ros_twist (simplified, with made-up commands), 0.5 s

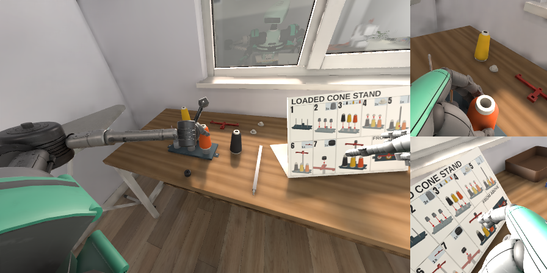R 551 -129 238, 46 55 -70, 77 -64 1, 96, tips 15 -12 123, 23 106 124, 6 106 125, -10 40 66, -21 39 60. L 548 343 138, 68 -15 -72, -23 -97 -2, 37, tips 15 -21 124, 24 -73 125, 6 -74 125, -10 -42 56, -22 -42 51. Base. Head 33 28. Camera 164 49 484, 63 47 -61, 53 -84 -11

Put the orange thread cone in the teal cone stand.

right_twist: {linear: {x: 0.000, y: 0.000, z: 0.000}, angular: {x: 0.00, y: 0.00, z: 0.00}}
right_gripper: {position: 0.096}
right_thumb: {thumb_x: 0.000, thumb_y: 0.000, thumb_z: 0.000}
right_index: {index_x: 0.000, index_y: 0.000, index_z: 0.000}
right_middle: {middle_x: 0.000, middle_y: 0.000, middle_z: 0.000}
right_ring: {ring_x: 0.000, ring_y: 0.000, ring_z: 0.000}
right_little: {little_x: 0.000, little_y: 0.000, little_z: 0.000}
left_twist: {linear: {x: 0.000, y: 0.001, z: -0.060}, angular: {x: 0.00, y: 0.00, z: 0.00}}
left_gripper: {position: 0.022}
left_thumb: {thumb_x: 0.000, thumb_y: 0.000, thumb_z: 0.000}
left_index: {index_x: 0.000, index_y: 0.000, index_z: 0.000}
left_middle: {middle_x: 0.000, middle_y: 0.000, middle_z: 0.000}
left_ring: {ring_x: 0.000, ring_y: 0.000, ring_z: 0.000}
left_little: {little_x: 0.000, little_y: 0.000, little_z: 0.000}
cmd_vel: {linear: {x: 0.000, y: 0.000}, angular: {z: 0.000}}
head: {pan: 0.00, tilt: 0.00}
